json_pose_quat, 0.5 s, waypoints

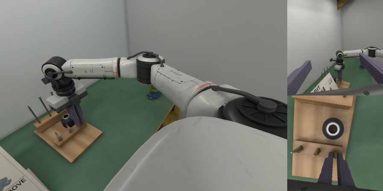R 566 -262 52, 0 0 -100, 0 -100 0, 11. L 381 177 472, 45 -89 -7, -88 -46 11, 128. Base. Head -58 38. Camera 116 -73 514, 42 -66 -62, -85 -53 0
{"right": {"position": [0.566, -0.262, 0.052], "rotation": [0.001, 1.000, 0.001, 0.001], "gripper": 0.011}, "left": {"position": [0.381, 0.177, 0.472], "rotation": [0.387, 0.643, -0.349, 0.561], "gripper": 0.128}, "base": [0.000, 0.000, 0.000], "head": [-1.009, 0.668]}

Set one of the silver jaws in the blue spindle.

{"right": {"position": [0.565, -0.265, 0.074], "rotation": [0.001, 1.000, 0.001, 0.002], "gripper": 0.000}, "left": {"rotation": [0.388, 0.642, -0.350, 0.561]}}
